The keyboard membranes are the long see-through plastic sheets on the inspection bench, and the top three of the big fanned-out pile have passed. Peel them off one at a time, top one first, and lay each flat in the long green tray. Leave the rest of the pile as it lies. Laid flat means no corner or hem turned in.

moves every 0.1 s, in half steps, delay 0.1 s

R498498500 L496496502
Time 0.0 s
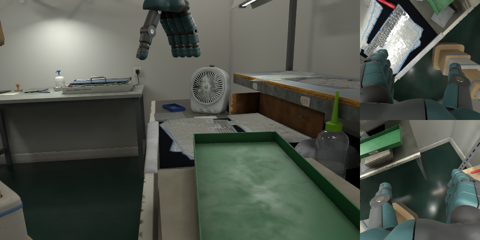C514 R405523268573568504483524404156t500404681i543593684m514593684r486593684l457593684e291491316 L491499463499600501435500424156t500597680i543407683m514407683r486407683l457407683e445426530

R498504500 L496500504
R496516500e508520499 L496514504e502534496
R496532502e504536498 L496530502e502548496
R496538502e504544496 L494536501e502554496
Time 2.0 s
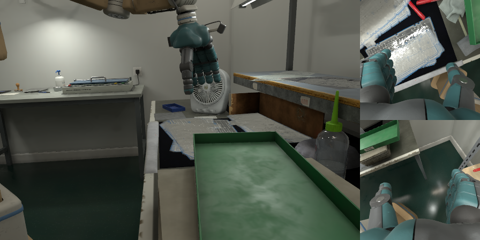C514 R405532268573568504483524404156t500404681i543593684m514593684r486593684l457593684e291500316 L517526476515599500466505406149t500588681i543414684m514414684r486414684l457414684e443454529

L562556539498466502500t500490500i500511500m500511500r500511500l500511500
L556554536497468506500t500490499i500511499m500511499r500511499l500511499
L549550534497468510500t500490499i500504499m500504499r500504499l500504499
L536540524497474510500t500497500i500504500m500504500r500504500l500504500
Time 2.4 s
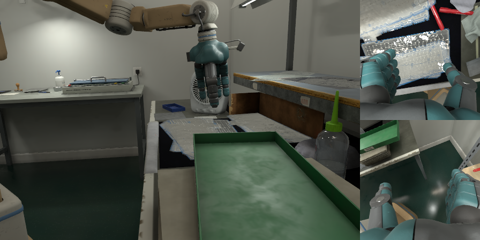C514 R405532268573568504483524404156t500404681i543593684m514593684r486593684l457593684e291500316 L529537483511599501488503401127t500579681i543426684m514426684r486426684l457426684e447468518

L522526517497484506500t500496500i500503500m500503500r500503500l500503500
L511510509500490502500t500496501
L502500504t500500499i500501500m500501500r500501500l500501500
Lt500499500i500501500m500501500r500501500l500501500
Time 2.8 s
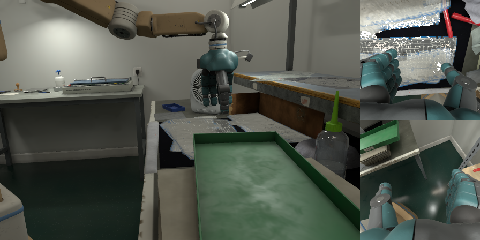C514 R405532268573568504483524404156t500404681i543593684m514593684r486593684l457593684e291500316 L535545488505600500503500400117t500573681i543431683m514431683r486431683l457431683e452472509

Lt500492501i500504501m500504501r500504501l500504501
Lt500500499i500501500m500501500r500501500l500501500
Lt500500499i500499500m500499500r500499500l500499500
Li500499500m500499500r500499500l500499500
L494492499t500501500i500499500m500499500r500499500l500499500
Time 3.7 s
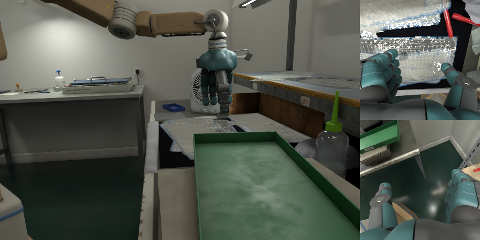C514 R405532268573568504483524404156t500404681i543593684m514593684r486593684l457593684e291500316 L535544488505600500503500400115t500572680i543431684m514431684r486431684l457431684e451472509

L496522500500500502500
L496552502500500504500
L496572502501500506500
L498576504501500506500
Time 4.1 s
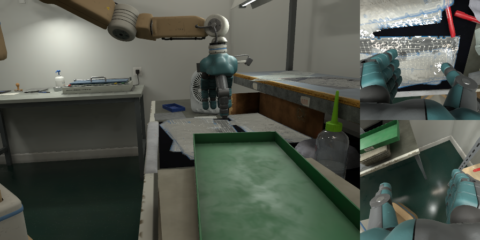C514 R405532268573568504483524404156t500404681i543593684m514593684r486593684l457593684e291500316 L535550488503600500503500400115t500572680i543431684m514431684r486431684l457431684e452475506

L496574504502500504500
L496562504502498502500
L496544502
L496526500502500500500
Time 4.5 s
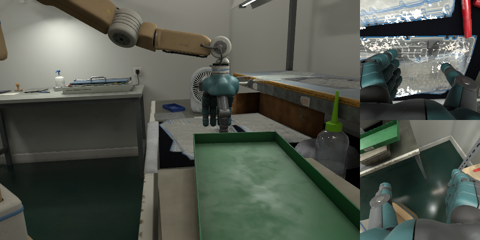C514 R405532268573568504483524404156t500404681i543593684m514593684r486593684l457593684e291500316 L534566489499600500503500400115t500572680i543431684m514431684r486431684l457431684e455479495

L496512500
hold
hold
Lt500499500
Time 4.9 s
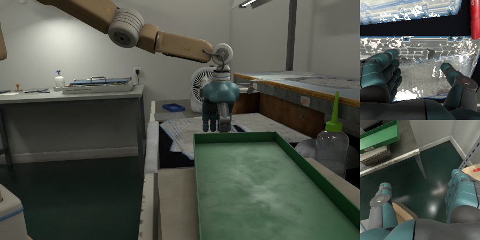C514 R405532268573568504483524404156t500404681i543593684m514593684r486593684l457593684e291500316 L534570489498600501503501400115t500572680i543431684m514431684r486431684l457431684e457479490

Lt500497500i500502500m500502500r500502500l500502500
Lt500492500i500508500m500508500r500508500l500508500
Lt500488500i500511500m500511500r500511500l500511500
Lt500488500i500512500m500512500r500512500l500512500
Lt500487500i500512500m500512500r500512500l500512500
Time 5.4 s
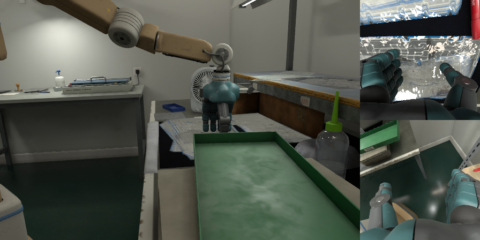C514 R405532268573568504483524404156t500404681i543593684m514593684r486593684l457593684e291500316 L535570489498600502503502400106t500568680i543437684m514437684r486437684l457437684e457479490

Lt500487500i500512500m500512500r500512500l500512500
Lt500487500i500512500m500512500r500512500l500512500
Lt500487500i500512500m500512500r500512500l500512500
Lt500488500i500512500m500512500r500512500l500512500
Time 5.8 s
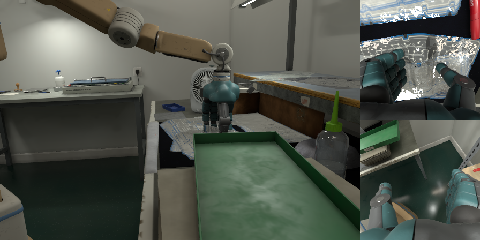C514 R405532268573568504483524404156t500404681i543593684m514593684r486593684l457593684e291500316 L535570489498600502503502400082t500557680i543449684m514449684r486449684l457449684e457479490

Lt500488500i500512500m500512500r500512500l500512500
Lt500488500i500505500m500505500r500505500l500505500
Lt500489500i500505500m500505500r500500499l500505500
Lt500490499i500505499m500505499r500505499l500505499
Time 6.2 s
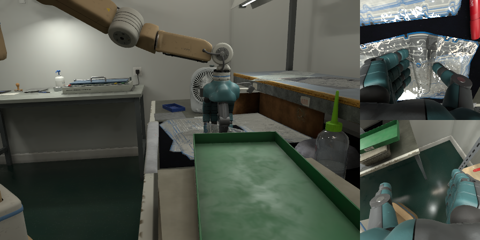C514 R405532268573568504483524404156t500404681i543593684m514593684r486593684l457593684e291500316 L535570489498600502503502400061t500547680i543461684m514461684r486461684l457461684e457479490

Lt500481496i500510498m500510498r500511498l500510498
Lt500474492i500514497m500514497r500514497l500514497
Lt500478494i500512498m500512498r500512498l500512498
Lt500487497i500509499m500509499r500509499l500509499
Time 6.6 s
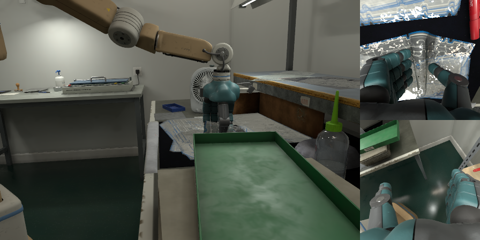C514 R405532268573568504483524404156t500404681i543593684m514593684r486593684l457593684e291500316 L535570489498600502503502400039t500533678i543469682m514469682r486468682l457469682e457479490

Lt500497501
Lt500503503i500503501m500503501r500503501l500503501
Lt500505503
Lt500505502
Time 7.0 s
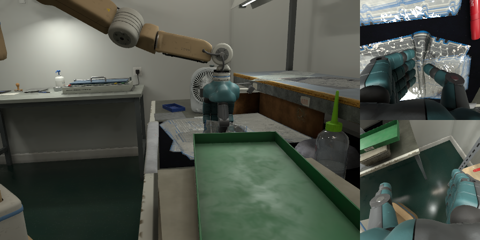C514 R405532268573568504483524404156t500404681i543593684m514593684r486593684l457593684e291500316 L535570489498600502503502400022t500524677i543476682m514476682r486476682l457476682e457479490

Lt500504502i500501501m500501501r500501501l500501501
Lt500504502i500500501m500500501r500500501l500500501
hold
hold
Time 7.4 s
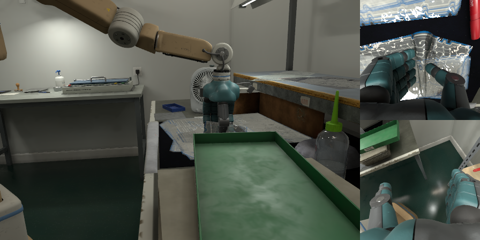C514 R405532268573568504483524404156t500404681i543593684m514593684r486593684l457593684e291500316 L535570490498600502503502400027t500529679i543476683m514476683r486476683l457476683e457479490

hold
Lt500501500
Li500501500m500501500l500501500
Lt500494498i500504499m500504499r500504499l500504499
Lt500485495i500507498m500507498r500507498l500507498
Lt500476491i500511497m500511497r500511497l500511497
L494500499i500510497m500510497r500510497l500510497
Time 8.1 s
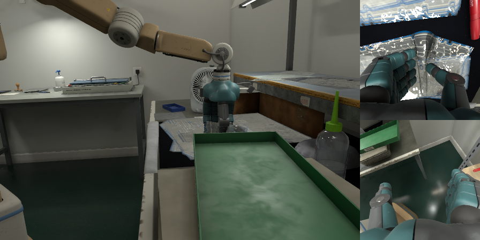C514 R405532268573568504483524404156t500404681i543593684m514593684r486593684l457593684e291500316 L535570489498600502503502400023t500527679i543479682m514479682r486479682l457479682e457479490

L494498499t500483494i500508498m500508498r500508498l500508498
L494492499t500488497i500507499m500507499r500507499l500507499
L494490499t500490497
L494488499t500490496i500507498m500507498r500507498l500507498
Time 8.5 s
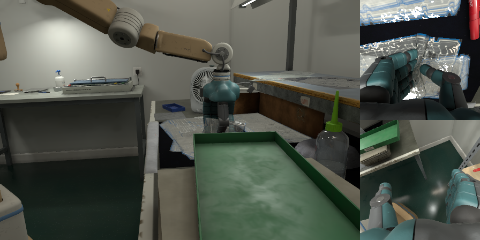C514 R405532268573568504483524404156t500404681i543593684m514593684r486593684l457593684e291500316 L535570489498600502503502400001t500513674i543486681m514486681r486486681l457486681e456479491

L494486499t500489496i500508498m500508498r500508498l500508498
L494484501t500489496
L494476501
L496466502t500488495i500507498m500507498r500507498l500507498
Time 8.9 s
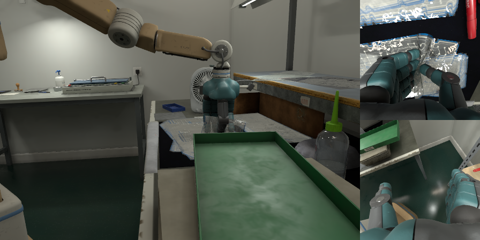C514 R405532268573568504483524404156t500404681i543593684m514593684r486593684l457593684e291500316 L535568489498600501503501400000t500512675i543489681m514488681r486489681l457489681e456479493

L496454498t500487495i500508498m500508498r500508498l500508498
L494442495
L495428491t500486494i500508497m500508497r500508497l500508497
L493418489t500485494i500508497m500508497r500508497l500508497
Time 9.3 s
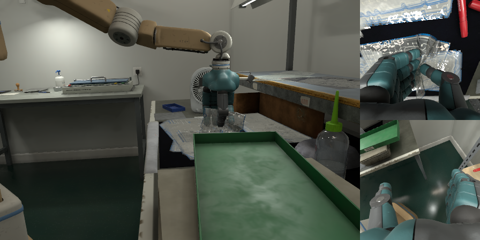C514 R405532268573568504483524404156t500404681i543593684m514593684r486593684l457593684e291500316 L534559489499600501503501400000t500513676i543489682m514489682r486489682l457489682e454478498

L494412485
L494410481500500500500
L491414471498500496500i500509497m500509497r500509497l500509497
L489418456497502494500
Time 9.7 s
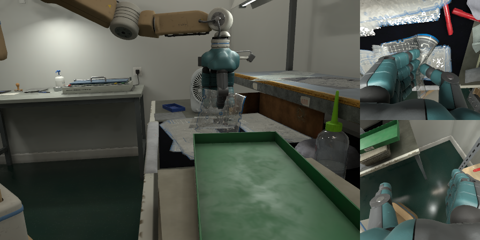C514 R405532268573568504483524404156t500404681i543593684m514593684r486593684l457593684e291500316 L534541485499600502503502400000t500512676i543489682m514489682r486489682l457489682e454472505

L488424442497502492500t500485493
L486432430495502487500t500484493i500509496m500509496r500509496l500509496
L485442420496504485500
L483450414494506483500
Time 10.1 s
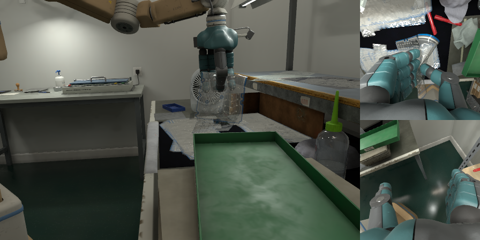C514 R405532268573568504483524404156t500404681i543593684m514593684r486593684l457593684e291500316 L532526473507600500502500400000t500513676i543490683m514490683r486490683l457490683e454467510

L482458409494504481500
L482464409494504481500
L484468422494504483500
L488476444495504489500
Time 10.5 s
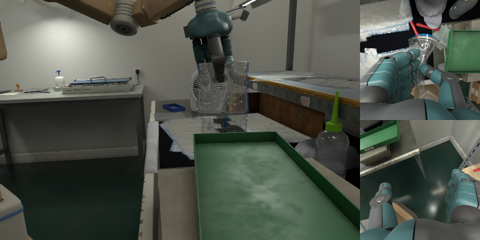C514 R405532268573568504483524404156t500404681i543593684m514593684r486593684l457593684e291500316 L529517453520598496498497400000t500513676i543490683m514490683r486490683l457490683e454470507

L493486471497502494500
L495492489
hold
hold
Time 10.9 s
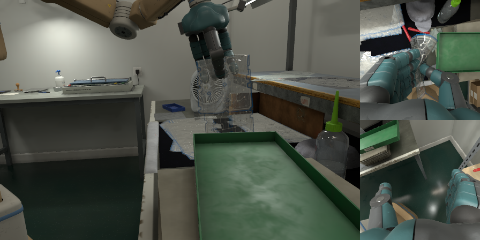C514 R405532268573568504483524404156t500404681i543593684m514593684r486593684l457593684e291500316 L528514445526596494496495400000t500513676i543490683m514490683r486490683l457490683e454472505

hold
hold
hold
hold
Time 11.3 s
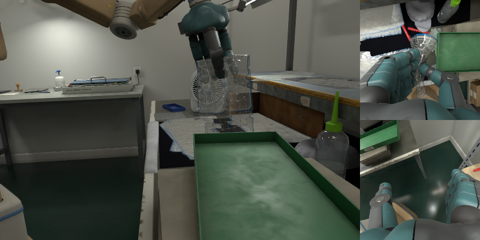C514 R405532268573568504483524404156t500404681i543593684m514593684r486593684l457593684e291500316 L528515445526596494496495400000t500513676i543490683m514490683r486490683l457490683e454472505

L498496502
L498496500
L496500477498502500500
L496504449496504500500
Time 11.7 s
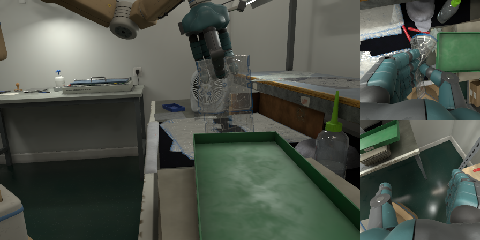C514 R405532268573568504483524404156t500404681i543593684m514593684r486593684l457593684e291500316 L528515445526596494496495400000t500513676i543490683m514490683r486490683l457490683e454472505

L497508421494506501500
L496508407492506501500
L497510401490506501500
L495508401490506501500m500510496
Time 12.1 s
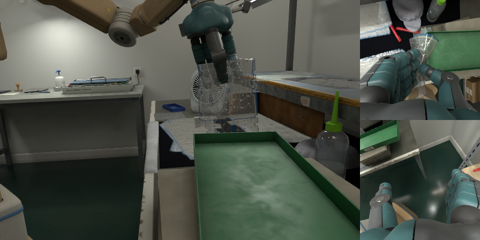C514 R405532268573568504483524404156t500404681i543593684m514593684r486593684l457593684e291500316 L528517430524596489493490401000t500513676i543490683m514490683r486489683l457490683e456480492

L495508403490506501500
L496510405490506501500r500510496
L496510405488506503500
L496510405488504503500
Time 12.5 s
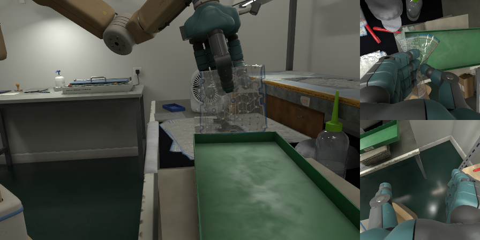C514 R405532268573568504483524404156t500404681i543593684m514593684r486593684l457593684e291500316 L528520409522596481488483402000t500513676i543490683m514490683r486489683l457490683e457485474

L496510409488504503500
L496510411485504504500
L496508411483502504500i500510496
L496510413483502506500
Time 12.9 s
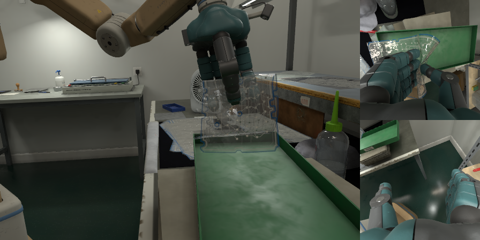C514 R405532268573568504483524404156t500404681i543593684m514593684r486593684l457593684e291500316 L528524388517594471486473405000t500512676i543490683m514489683r486489683l457490683e456486458

L495510415483502506500l500510496
L497510417483502506500
L496522427485502504500
L496536443488502503500t500484493
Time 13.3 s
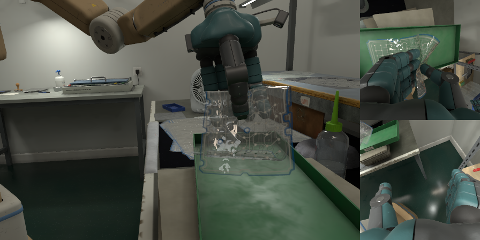C514 R405532268573568504483524404156t500404681i543593684m514593684r486593684l457593684e291500316 L527527368512591460486462409000t500512676i543490683m514489683r486489683l457490683e456484445

L498548468
L499550488
L500548500
L500544502
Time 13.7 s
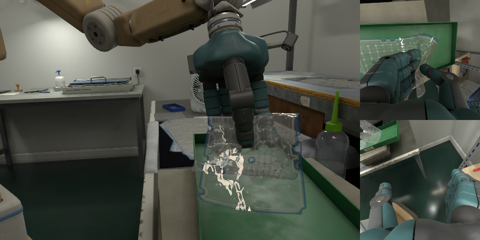C514 R405532268573568504483524404156t500404681i543593684m514593684r486593684l457593684e291500316 L527535359510589456486457411000t500512676i543490683m514489683r486489683l457490683e454483438

L498526504t500494497i500501498m500501498r500501498l500501498
L498508504t500519504i500478502m500479502r500478502l500478502
Lt500535505i500460501m500460501r500460501l500460501
Lt500544504i500466501m500466501r500465501l500466501
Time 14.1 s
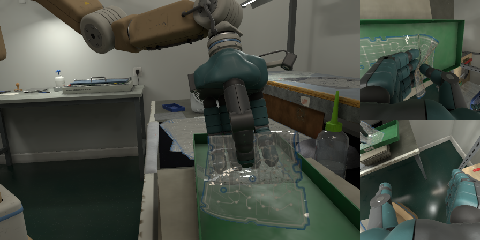C514 R405532268573568504483524404156t500404681i543593684m514593684r486593684l457593684e291500316 L527544359510589455486457411000t500512676i543488683m514488683r486488683l457488683e453484437

Lt500543500i500480499m500478499l500478499
Lt500533497i500487498m500488498r500488498l500487498
Lt500513499i500493499m500493499r500493499l500493499
Lt500501500
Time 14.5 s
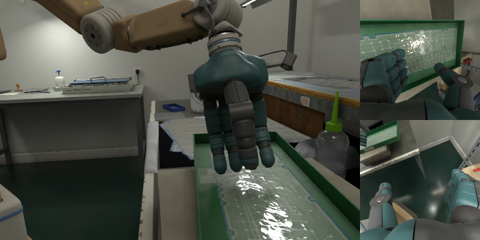C514 R405532268573568504483524404156t500404681i543593684m514593684r486593684l457593684e291500316 L527544359510589455486457411082t500558680i543449684m514449684r486449684l457449684e453484437

Lt500496501i500499500m500499500r500499500l500499500
Lt500496501
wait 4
L497496506
hold
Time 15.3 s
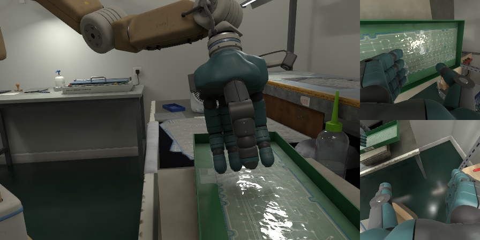C514 R405532268573568504483524404156t500404681i543593684m514593684r486593684l457593684e291500316 L527544359511589455486457411086t500558680i543446683m514446683r486446683l457446683e453484437

hold
hold
L499476510t500504500i500495500m500495500r500495500l500495500
L498454516t500503500i500497500m500497500r500497500l500497500
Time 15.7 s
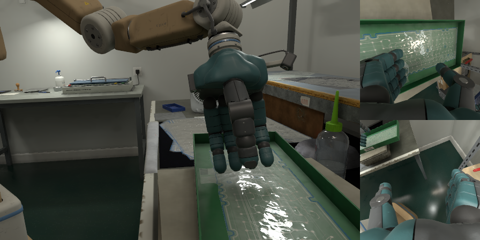C514 R405532268573568504483524404156t500404681i543593684m514593684r486593684l457593684e291500316 L527543359510589455486457411086t500558680i543446683m514446683r486446683l457446683e453484438

L498440522t500508500i500492500m500492500r500492500l500492500
L497440528t500503500i500498500m500498500r500498500l500498500
L498442540502498498500t500507500i500493500m500493500r500493500l500493500
L500448558505494494500t500503500i500497500m500497500r500497500l500497500
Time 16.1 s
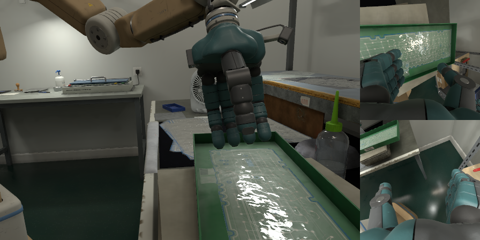C514 R405532268573568504483524404156t500404681i543593684m514593684r486593684l457593684e291500316 L527531364511589456486457411097t500563681i543440684m514440684r486440684l457440684e455485443

L501462579509490493500t500508500i500492500m500492500r500492500l500492500
L504476595511488489500t500507500
L504486605511488487500
L504494609513488487500
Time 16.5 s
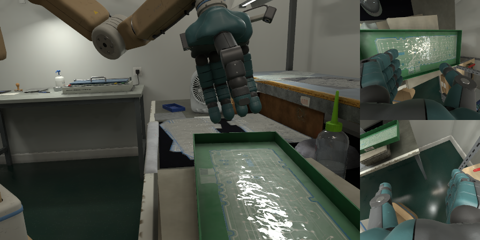C514 R405532268573568505483524404156t500404681i543593684m514593684r486593684l457593684e291500316 L528524381521590463490464407110t500569681i543433684m514433684r486433684l457433684e455488455

L504498609513486487500
L502498609513486487500
L500502609513488491500
L500506607513490495500
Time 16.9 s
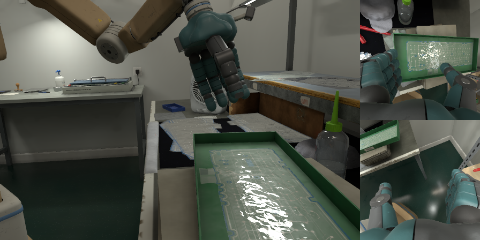C514 R405532268573568504483524404156t500404681i543593684m514593684r486593684l457593684e291500316 L528523404533591475496474403113t500571681i543432684m514432684r486432684l457432684e452491473

L498512608512490497500
L494514608510490499500
L492516606510492503500
L493520604509494507500
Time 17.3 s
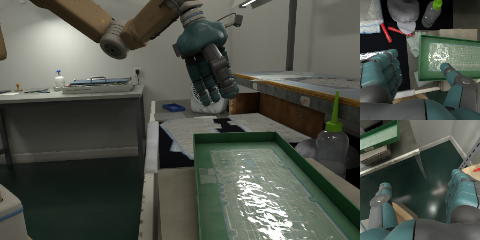C514 R405532268573568504483524404156t500404681i543593684m514593684r486593684l457593684e291500316 L528526427536592484503482402113t500571681i543432684m514432684r486432684l457432684e449489492

L491522604507494509500
L489526603507494511500
L487526603507494511500
L487528601507494513500
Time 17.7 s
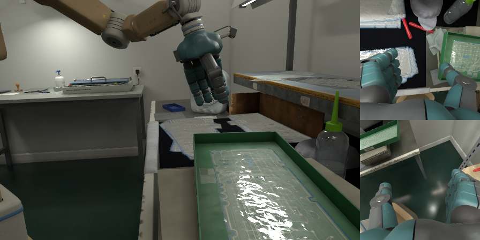C514 R405532268573568504483524404156t500404681i543593684m514593684r486593684l457593684e291500316 L526532450530595491508488401113t500571681i543432684m514432684r486432684l457432684e446480509

L485530601506496515500
L485530599506496515500
L485532599506496517500
L483532599506496517500
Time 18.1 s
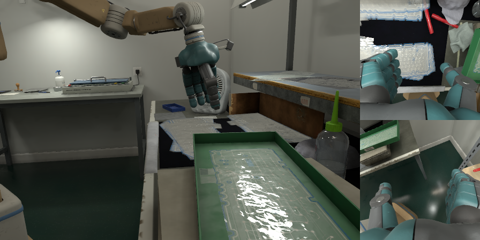C514 R405532268573568504483524404156t500404681i543593684m514593684r486593684l457593684e291500316 L523539472520598496513493401113t500571681i543432684m514432684r486432684l457432684e442472521

L483532595506496517500
L484528589506496515500
L486522571505496513500
L491514549503498508500
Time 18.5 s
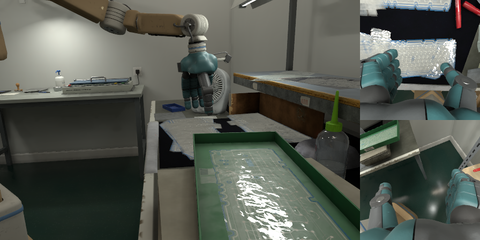C514 R405532268573568504483524404156t500404681i543593684m514593684r486593684l457593684e291500316 L520547492508600500516498401113t500571681i543432684m514432684r486432684l457432684e440467525

L493506525
hold
hold
hold
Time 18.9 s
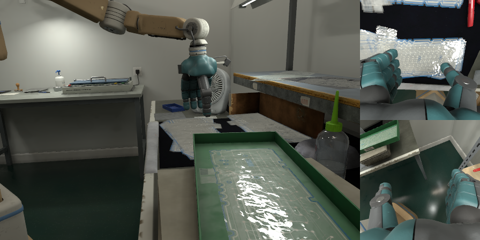C514 R405532268573568504483524404156t500404681i543593684m514593684r486593684l457593684e291500316 L519549497505600500517499401113t500571681i543432684m514432684r486432684l457432684e440467526

hold
hold
L496496498
hold
L496494498
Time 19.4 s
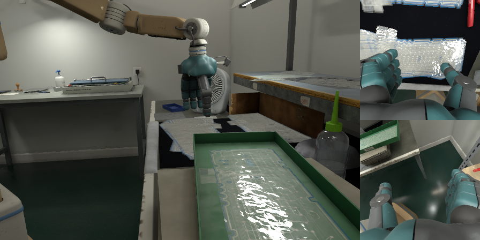C514 R405532268573568504483524404156t500404681i543593684m514593684r486593684l457593684e291500316 L519549496505600501517500401113t500571681i543432684m514432684r486432684l457432684e440467526

hold
hold
hold
L498518500500500502500
L500542500502498504500
